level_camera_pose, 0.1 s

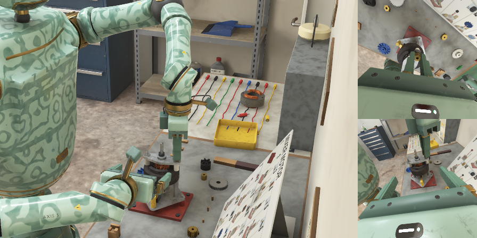R -70 631 931, 26 30 92, 96 0 -27, 110. L 9 651 1057, 0 100 0, 2 0 -100, 15. Base. Camera 823, 1 46 89, 100 -2 0
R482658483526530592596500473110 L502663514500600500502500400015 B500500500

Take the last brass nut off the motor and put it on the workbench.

L502663514500600500550500413000
